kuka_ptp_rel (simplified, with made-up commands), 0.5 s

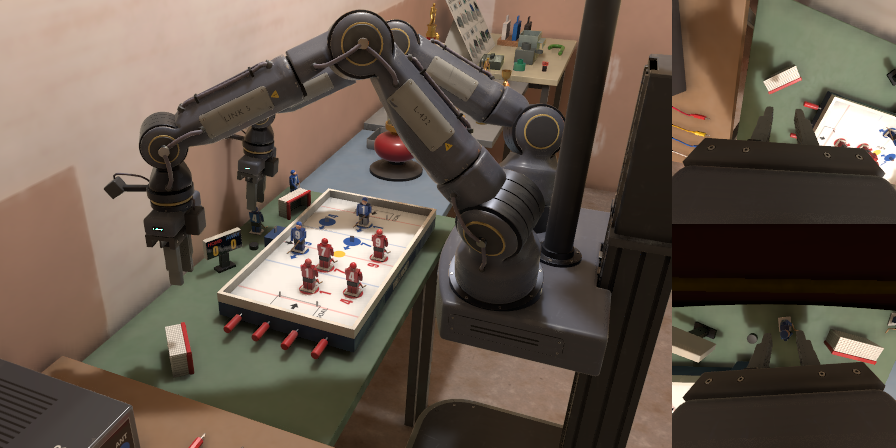R joints -18 66 -5 56 -19 59 21, 638 -37 84, 11 1 -99, 8 -100 0, 34. L joints -12 43 -54 73 18 68 -24, 523 409 183, 0 0 -100, 20 -98 0, 30. Torso joints 488. Base. Camera -45 1136 746, 34 -81 -47, -92 -38 0

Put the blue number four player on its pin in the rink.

R: PTP_REL {A1 0.61, A2 1.79, A3 -0.36, A4 0.32, A5 -0.08, A6 -2.18, A7 0.55}
